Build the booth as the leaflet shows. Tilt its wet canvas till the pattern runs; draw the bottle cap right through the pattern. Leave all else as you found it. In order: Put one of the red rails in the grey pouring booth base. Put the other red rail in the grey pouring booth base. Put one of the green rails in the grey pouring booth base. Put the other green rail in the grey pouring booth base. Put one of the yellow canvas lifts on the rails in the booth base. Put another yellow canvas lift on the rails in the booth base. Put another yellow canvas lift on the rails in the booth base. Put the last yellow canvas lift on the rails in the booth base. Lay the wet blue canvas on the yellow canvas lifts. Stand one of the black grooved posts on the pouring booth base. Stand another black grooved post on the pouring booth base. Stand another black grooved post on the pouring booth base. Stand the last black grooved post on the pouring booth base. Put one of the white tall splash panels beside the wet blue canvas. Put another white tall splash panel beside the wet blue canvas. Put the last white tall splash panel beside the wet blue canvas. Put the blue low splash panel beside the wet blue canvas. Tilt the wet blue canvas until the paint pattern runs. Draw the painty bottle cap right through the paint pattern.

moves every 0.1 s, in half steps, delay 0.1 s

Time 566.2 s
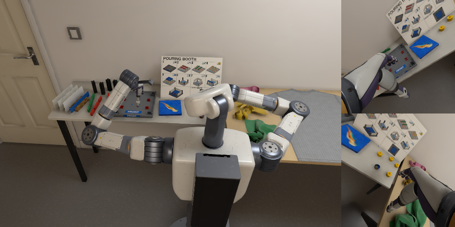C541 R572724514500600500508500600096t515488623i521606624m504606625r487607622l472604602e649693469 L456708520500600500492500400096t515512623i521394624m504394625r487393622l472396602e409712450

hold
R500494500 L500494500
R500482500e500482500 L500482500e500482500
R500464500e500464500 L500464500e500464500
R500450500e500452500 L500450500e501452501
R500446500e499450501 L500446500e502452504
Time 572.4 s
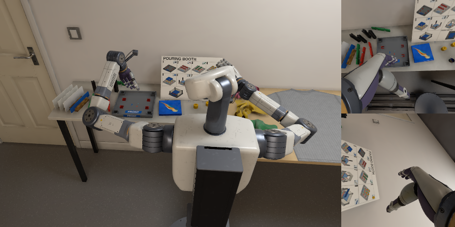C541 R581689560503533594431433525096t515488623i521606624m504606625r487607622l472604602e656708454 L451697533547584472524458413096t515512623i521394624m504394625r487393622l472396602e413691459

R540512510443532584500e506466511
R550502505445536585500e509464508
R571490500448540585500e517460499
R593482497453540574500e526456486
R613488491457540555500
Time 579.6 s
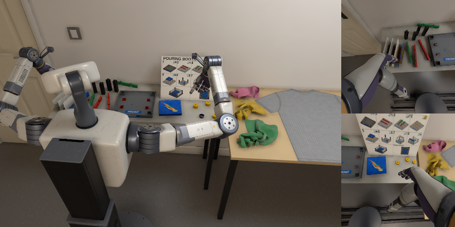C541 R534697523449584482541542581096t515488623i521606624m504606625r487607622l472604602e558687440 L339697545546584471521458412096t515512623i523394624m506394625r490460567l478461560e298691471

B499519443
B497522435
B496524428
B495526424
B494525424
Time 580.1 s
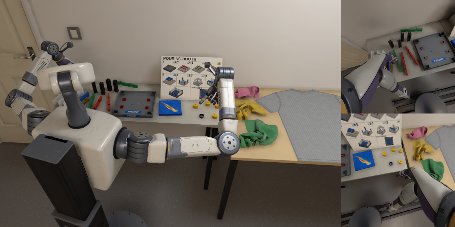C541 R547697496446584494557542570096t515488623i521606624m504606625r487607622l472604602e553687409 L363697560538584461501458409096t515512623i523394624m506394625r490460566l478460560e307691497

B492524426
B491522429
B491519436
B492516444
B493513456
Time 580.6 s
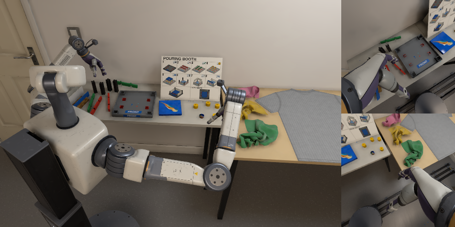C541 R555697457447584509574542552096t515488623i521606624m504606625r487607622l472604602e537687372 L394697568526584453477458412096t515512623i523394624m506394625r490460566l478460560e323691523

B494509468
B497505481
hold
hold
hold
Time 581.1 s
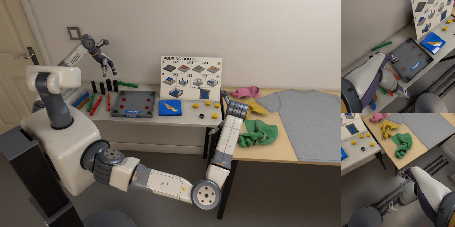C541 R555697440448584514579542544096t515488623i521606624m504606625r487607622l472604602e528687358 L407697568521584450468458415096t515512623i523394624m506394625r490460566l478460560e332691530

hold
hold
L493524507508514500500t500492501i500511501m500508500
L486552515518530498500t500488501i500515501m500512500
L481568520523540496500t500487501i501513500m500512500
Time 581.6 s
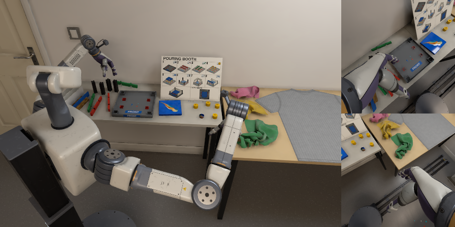C541 R555697441448584514579542544096t515488623i521606624m504606625r487607622l472604602e529687358 L406698569520585451465460415096t515511623i523397625m506396625r490460566l478461560e331691530

L478572523525544496500t500488500i501511500m500512500
L478576523525546496500t500487500i500512500m500512500
L480576522525544496500t500487500i500513500m500512500
L478576521525544496500t500488500i500512500m500512500
L478576521527546498500t500489500i500505500m500512500
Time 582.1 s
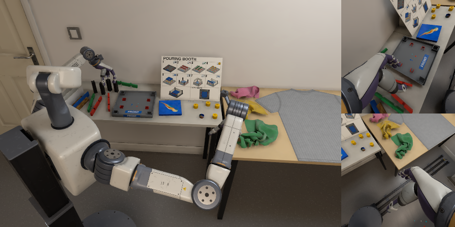C541 R555697441448584514579542544096t515488623i521606624m504606625r487607622l472604602e529687358 L401716574507593464436476427061t515492624i524418625m506414625r490460566l478460560e322696525

L477576522527546498500i500505500m500505500
L477574522525544496500t500498500m500505500
L478576521525544496500t500502500i500501500m500501500
L478576521525544496500t500496499i500503499m500504499r500500499l500500499
L481576518523538496500t500498500i500501500m500501500r500501500
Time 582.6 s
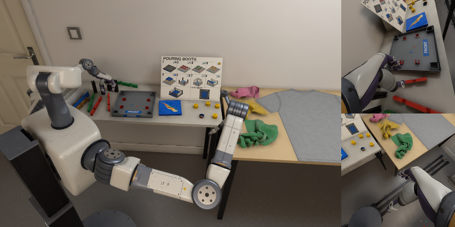C541 R555697441448584514579542544096t515488623i521606624m504606625r487607622l472604602e529687358 L394738581500599487409494458038t515480624i524428625m506427625r490460566l478460560e317700520

L484568515518530498500t500495500i500503500m500502500r500500499
L490542507511518500500t500501500i500499500m500499500r500500501l501501500
Lt500501500i500499500
L500500500
hold
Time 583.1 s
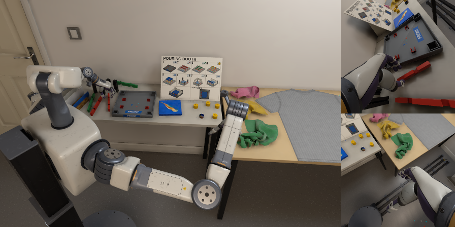C541 R555697441448584514579542544096t515488623i521606624m504606625r487607622l472604602e529687358 L391751585500600500402500479035t515478624i524429625m506428625r490460566l479461559e317705519

hold
L501522499t500495500i500504500m500504500r500500499
L501542496
L501548496i500504500m500504500
L500538500t500496500i500504500m500504500
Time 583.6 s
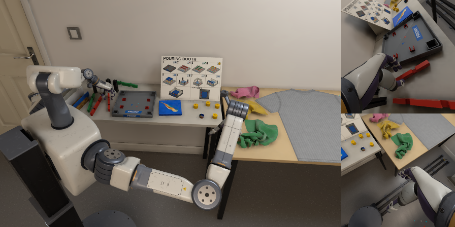C541 R555697441448584514579542544096t515488623i521606624m504606625r487607622l472604602e529687358 L391755584500600500402500479029t515475624i524431625m506431625r490460566l479461559e318706518

L500524500i500504500m500504500
Lt500497500i500504500m501504500
Lt500496500i500504500m501504500
Li500504500m500504500
Lt500496500i500504500m500504500
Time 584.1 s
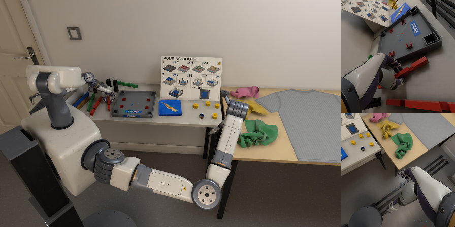C541 R555697441448584514579542544096t515488623i521606624m504606625r487607622l472604602e529687358 L391761584500600500402500479019t515470624i524437625m507436625r490460566l479461559e318709517

Lt500496500i500505500m500504500
Lt500496500i500505500m500504500
Lt500496500i500505500m500505500
Lt500501500i500499500m500505500
Lt500495498i499502499m500501499
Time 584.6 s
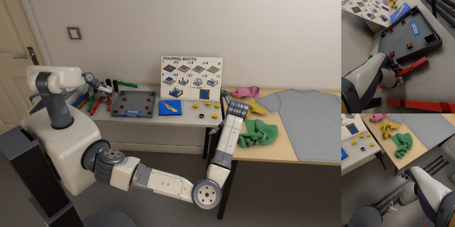C541 R555697441448584514579542544096t515488623i521606624m504606625r487607622l472604602e529687358 L391761584500600500402500479010t515467625i524443626m507442625r490460566l479461559e318709517

Lt501487496i499505498m499503498r500499498l500499498
Lt502481493i498509497m499505496r500500497l500500497
Lm499507496r500500497l501500497
L503482500500498500500t501484494r500500497l501500497e494486503
L506450500500496500500i498510497m500508497r500500497
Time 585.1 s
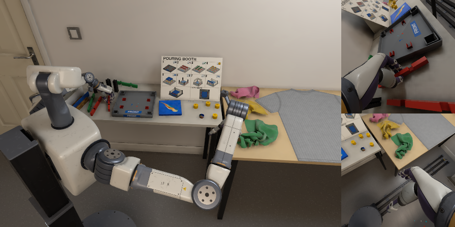C541 R555697441448584514579542544096t515488623i521606624m504606625r487607622l472604602e529687358 L391761584500600500402500479007t515464624i524443626m506442625r490460563l479461557e318709517

L519432504500486500500r500500497l500500498
L540442504500470500500t502484495r500500497l500500498
L554462507500456500500
L561484508501452499500r500499497l500499498
L562496506501450499500
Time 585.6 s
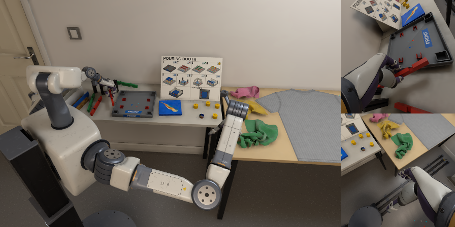C541 R555697441448584514579542544096t515488623i521606624m504606625r487607622l472604602e529687358 L398748585500600500408500460007t515465624i523443626m507442625r491460559l479461553e319704520

L564500508501450499500
L563500509501450499500r499499499l500499499
L561500508500452500500
L562500506500450500500
L561500508501450499500r500499499l500499499
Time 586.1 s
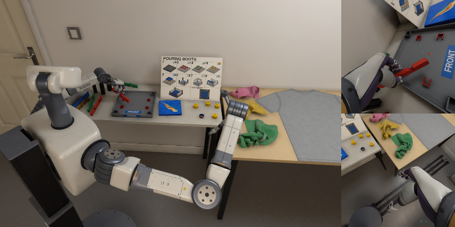C541 R555697441448584514579542544096t515488623i521606624m504606625r487607622l472604602e529687358 L414748587500600501434501425007t515465624i523443626m507442625r490459557l479459551e330710523

L563500509501450499500
L563498509501450499500
L561500508501450501500
L561504508501452501500
L551516507501460499500
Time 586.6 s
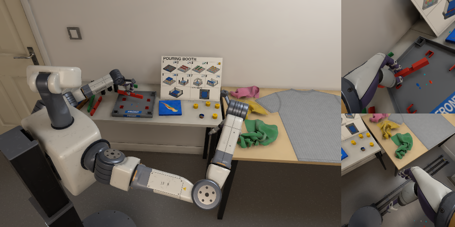C541 R555697441448584514579542544096t515488623i521606624m504606625r487607622l472604602e529687358 L429747589501600501469502405007t515465624i523443626m507442625r490458556l478458550e352717526

L533536503500474500500
L513540501501488501500
L503522500
hold
L500500500500500500500
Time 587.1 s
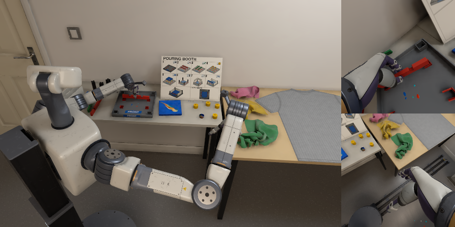C541 R555697441448584514579542544096t515488623i521606624m504606625r487607622l472604602e529687358 L438754590500600502494502400007t515465624i523443626m507442625r490458556l478458550e364720525

L500500500
hold
L501502499503496497500
L501504496507494496500
L503508494507494496500
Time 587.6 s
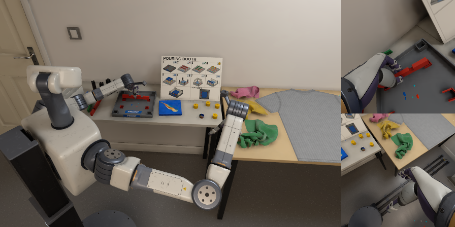C541 R555697441448584514579542544096t515488623i521606624m504606625r487607622l472604602e529687358 L438754590501600503495503400007t515465624i523443626m507442625r490458556l478458550e364720525

L501508499
L503510500501498499500
L500512500
L500512500
L500510500
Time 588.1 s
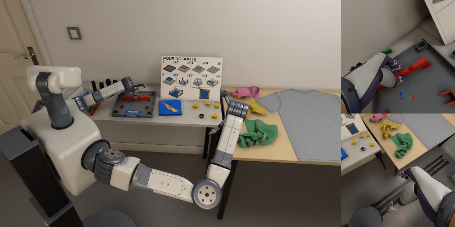C541 R555697441448584514579542544096t515488623i521606624m504606625r487607622l472604602e529687358 L439757590503600507499507400007t515465624i523443626m507442625r490458556l478458550e363722523

L500512500
L500516500
hold
hold
Lt502488496i499507497m499506497r500499500
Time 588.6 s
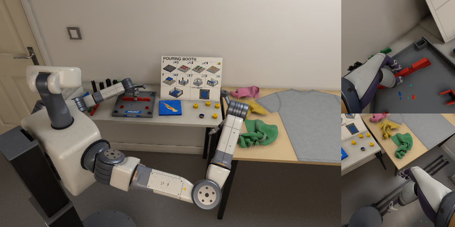C541 R555697441448584514579542544096t515488623i521606624m504606625r487607622l472604602e529687358 L439759590503600507499507400007t515465624i524444626m506443625r490457556l478458550e363723523

L500504500t501496499i500502499m500502499
L500502500t500501500i500499500m500499500r500501500
L500496500t500503500i500497500m500497500r500501500
L494468500500504500500t500505500i500495500m500495500e488482510
L486438498499510499500t500514500i499488500m500486500r500501504l501502502
L460442493496526499500t500511500i500487500m500488500l500502505
L439468486494544497500t500507500m500492500r500501507l500501504
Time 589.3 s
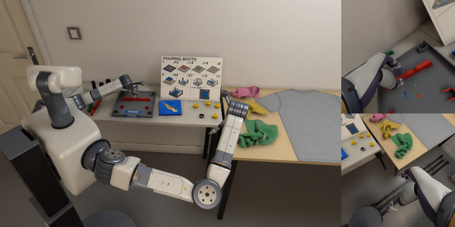C541 R555697441448584514579542544096t515488623i521606624m504606625r487607622l472604602e529687358 L437751589504600506493506400027t515475624i523434626m507432625r490459558l479459552e361720525

L424488484494552497500i500496500l500501506
L424496484493554496500r500500504
L426498483491554497500l501501504
L427498484491554497500r500500502
L427498484493552496500
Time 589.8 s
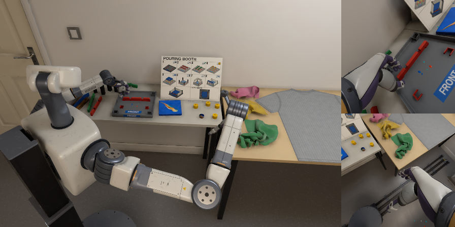C541 R555697441448584514579542544096t515488623i521606624m504606625r487607622l472604602e529687358 L418748585506600498449501414036t515479624i523428626m506428625r490459564l479461559e335714523

L426500485493552496500
L426502485494552497500
L426500485494552497500
L427500484491554497500
L427500484491554497500
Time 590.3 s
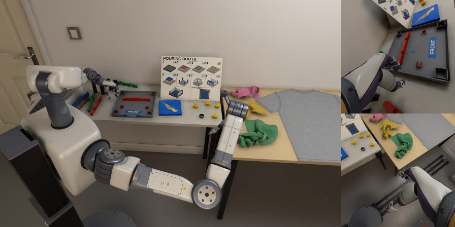C541 R555697441448584514579542544096t515488623i521606624m504606625r487607622l472604602e529687358 L399748581505599489416499446036t515479624i523428626m506428625r490460565l479461559e317704518

L427500484493554496500
L429500483494552497500
L429500483494552497500
L431502482493552499500
L442516486493546499500
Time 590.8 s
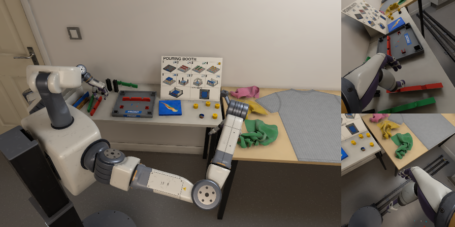C541 R555697441448584514579542544096t515488623i521606624m504606625r487607622l472604602e529687358 L380748576501598482400499491036t515479624i523428626m506428625r490460565l479461559e313701517

L456528489494536497500
L474522492497520500500
L491508497499508501500
hold
L501500499
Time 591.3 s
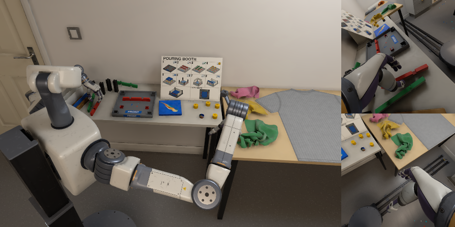C541 R555697441448584514579542544096t515488623i521606624m504606625r487607622l472604602e529687358 L372752574498598479401500513036t515479624i523428626m506428625r490460565l479461559e315703518

hold
hold
L500520500t500495500i500506500m500505500
L500540500
L500548500t500495500i500506500m500505500
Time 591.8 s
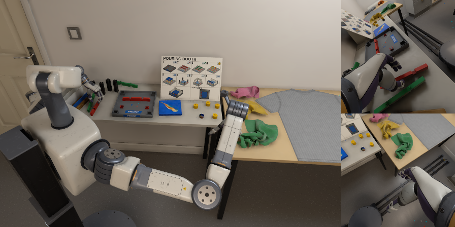C541 R555697441448584514579542544096t515488623i521606624m504606625r487607622l472604602e529687358 L372754574497598479401500513031t515477624i523431626m506430625r490460565l479461559e315703518

L500538500t500496500i500507500m500505500
L500522500501500501500t500496500i500506500m500505500
Lt500496500i500507499m500505500
Lt500496500i500507499m500505500
Lt500496500i500506500m500505500
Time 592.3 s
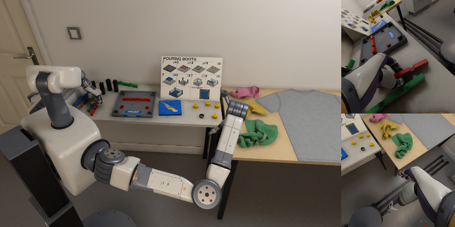C541 R555697441448584514579542544096t515488623i521606624m504606625r487607622l472604602e529687358 L372761574497598479401499513016t515470624i523441625m506438625r490460565l479461559e317706518

Lt500495500m500505500
L500500500t500499500i501500500m500505500
Lm500505500
Lt500497499i500503499m500501499
Lt501490497i499506498m500502498l500500499
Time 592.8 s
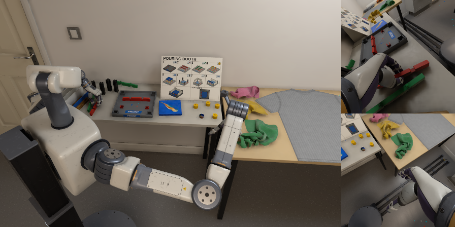C541 R555697441448584514579542544096t515488623i521606624m504606625r487607622l472604602e529687358 L372761574497598479401499513010t515469625i524443626m507444626r490460565l479461559e317706517

Lt501483495i498508498m499505497r500500497l500500498
Lt502480494i498509497m499508497l501500497
Lm499508496
Lt502483494i498510496r500500497l501499497
hold
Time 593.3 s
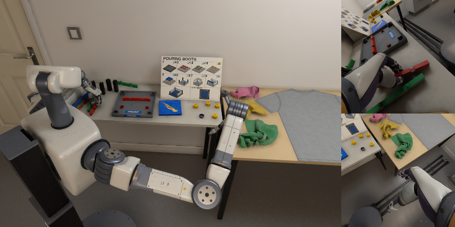C541 R555697441448584514579542544096t515488623i521606624m504606625r487607622l472604602e529687358 L372761574497598479401499513007t515466624i524445626m506444625r490460563l480461557e317706517

Li497510496r500500497l500500498
L506482500500496500500t502482494r500500497l500500498
L514450500500490500500
L531440499501476499500e474468498
L554460495501460499500r499499498l500499498
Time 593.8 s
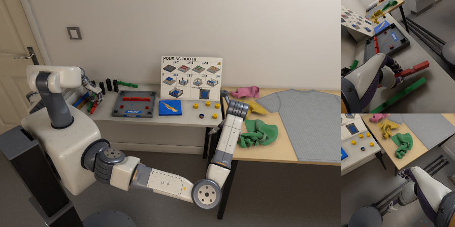C541 R555697441448584514579542544096t515488623i521606624m504606625r487607622l472604602e529687358 L374755574498598480400499507007t514466624i524445626m506444625r491460558l479461553e316705517

L565486492500450500500
L571496495500448500500
L569500496501448499500
L569500496501446499500r500498499l500499499
L569498493501446499500
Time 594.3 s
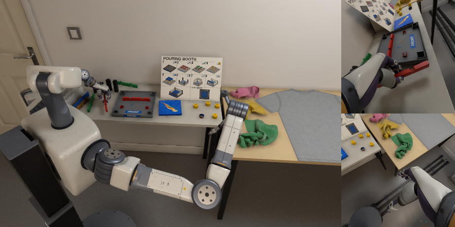C541 R555697441448584514579542544096t515488623i521606624m504606625r487607622l472604602e529687358 L391751573507598481407499464007t514466624i524445626m506444625r490459557l479460551e310700515

L569498493500446497500
L572500493500446497500
L572500493501446499500
L572498493500446500500
L571498495500446500500
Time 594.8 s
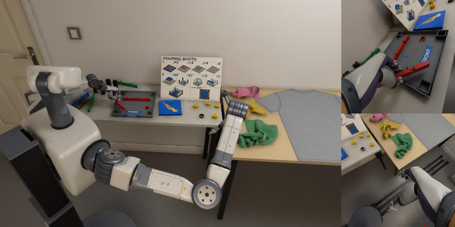C541 R555697441448584514579542544096t515488623i521606624m504606625r487607622l472604602e529687358 L410751571515598487434501425007t514466624i524445626m506444625r490457556l478459551e314704517

L573498495501446499500
L571500495501446499500
L571500495500446500500
L571498495501446501500
L562506495501454501500
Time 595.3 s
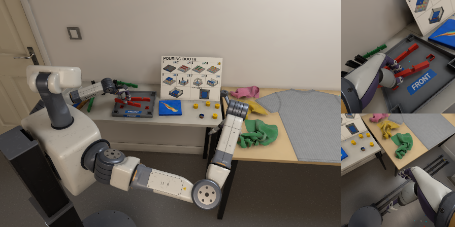C541 R555697441448584514579542544096t515488623i521606624m504606625r487607622l472604602e529687358 L429751570520598496477501403007t514466624i524445626m506444625r490457556l478459551e333718520

L545522496500466500500
L525526499500480500500
L510516498
hold
hold
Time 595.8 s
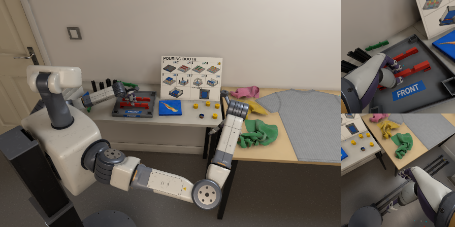C541 R555697441448584514579542544096t515488623i521606624m504606625r487607622l472604602e529687358 L437755569520598501498501400007t514466624i524445626m506444625r490457556l478459551e348726520

L500500500500500500500
hold
L500504500501498499500
L500508497
L500512497500498497500
L500512500
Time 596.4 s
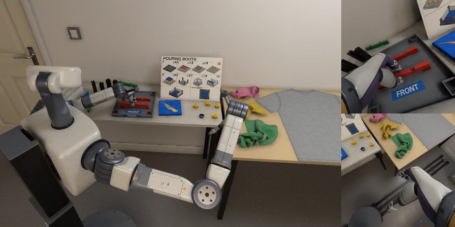C541 R555697441448584514579542544096t515488623i521606624m504606625r487607622l472604602e529687358 L437756569521598502499502400007t514466624i524445626m506444625r490457556l478459551e348726519

L500512500
L500510500
L500512500
L500510500
L500506500
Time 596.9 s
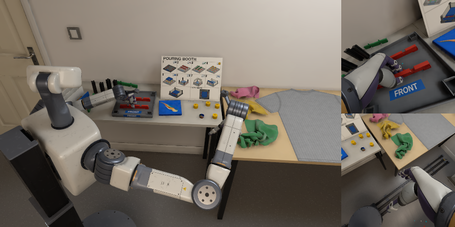C541 R555697441448584514579542544096t515488623i521606624m504606625r487607622l472604602e529687358 L437759569522598501500502400007t514466624i524445626m506444625r490457556l478459551e348727518

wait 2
Lt501491497i499505498m500504498
Lt500499500i500500501m500500501
L500502500t500502500i500498500m500498500
L497496500t500504500i500496500m500496500
L493466502501504501500t500510499i499492498m500489499r500501502l500501501
L482438505501510501500t501513500i500485499m500485500r500503503l500502505e479468519
L454442509502526504500t501508500i500487500m500489500r500502506
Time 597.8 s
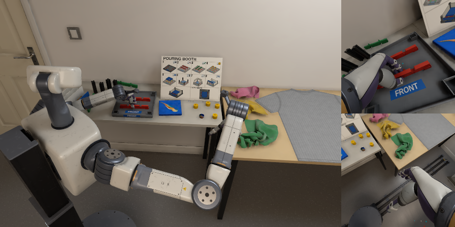C541 R555697441448584514579542544096t515488623i521606624m504606625r487607622l472604602e529687358 L436756569521598502499502400017t514471624i524441625m506439625r490457556l478459551e347727519

L424466514503544506500t501502500r500501504
L407486517504552507500t500499500l501500502
L406494519504552507500r500500502l501500502
L406498516504554507500
L409498516504554504500r500500502l500500502
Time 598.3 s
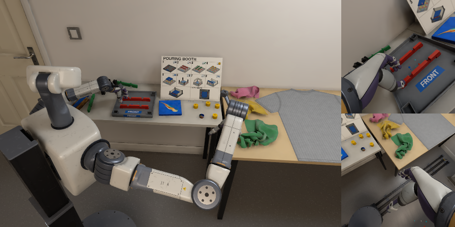C541 R555697441448584514579542544096t515488623i521606624m504606625r487607622l472604602e529687358 L418748573516599498463504407036t515478624i524428625m506428625r490460562l479461556e324712519

L407496517506554505500r500500502l500500502
L407496517504552507500r500500502
L407498517504552507500r500500502
L407500517504554507500
L409498516504554507500
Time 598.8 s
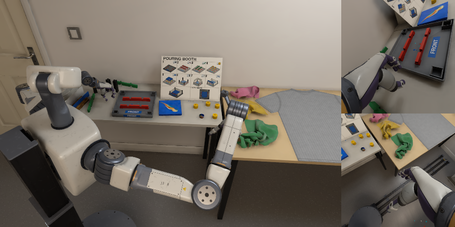C541 R555697441448584514579542544096t515488623i521606624m504606625r487607622l472604602e529687358 L393748577509600496424504435036t515478624i524428625m506428625r490460565l478461559e305691514

L409498516504554507500
L409498516506554505500
L411500516504554504500
L423508512503548506500
L437516509503538506500
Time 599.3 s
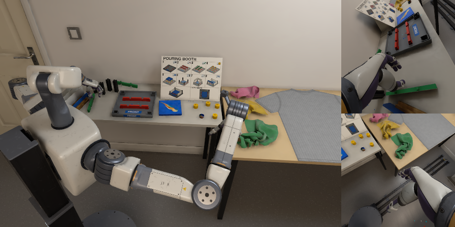C541 R555697441448584514579542544096t515488623i521606624m504606625r487607622l472604602e529687358 L369747582502600499403502477036t515478624i524428625m506428625r490460566l478461559e302685512

L462514506502522504500
hold
hold
hold
L501500499500502500500
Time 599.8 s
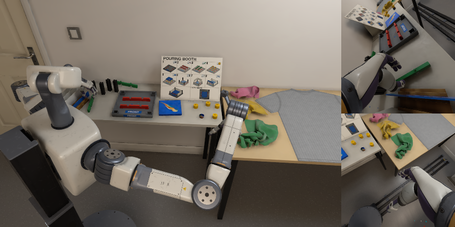C541 R555697441448584514579542544096t515488623i521606624m504606625r487607622l472604602e529687358 L360749583500600500400500495036t515478624i524428625m506428625r490460566l478461559e303688513

L500504500t500495500i500505500m500505500
L500524500
L503546500i500505500
L501554499t500496500i500505500m500505500
L500548500t500496500i500505500
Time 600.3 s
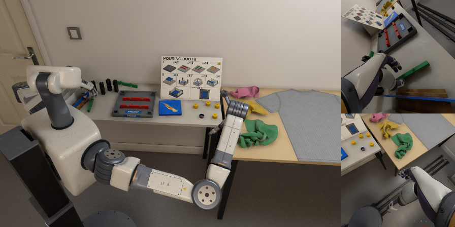C541 R555697441448584514579542544096t515488623i521606624m504606625r487607622l472604602e529687358 L361754583500600500400500496026t515474624i524433625m506433625r490460566l478461559e304691513

L500528500i500505500m500505500
L500512500t500496500i500505500m500505500
Lt500496500i500505500m500505500
Lt500496500i500506500m500505500
Lt500496500i500506500m500505500
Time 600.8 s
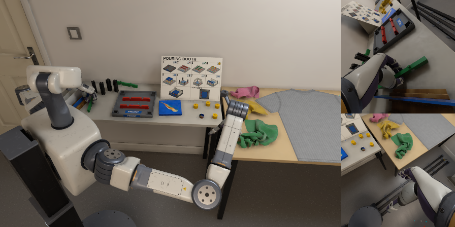C541 R555697441448584514579542544096t515488623i521606624m504606625r487607622l472604602e529687358 L361761583500600500400500496014t515468624i524440626m506440625r490460566l478461559e305695513

Lt500498500i500506500m500505500
Li500502499m500501499
Lt501491497i499504498m500502498r500500499
Lt501484495i498506497m500504497r500500497l501500497
Lt502481494i498508497m499507497
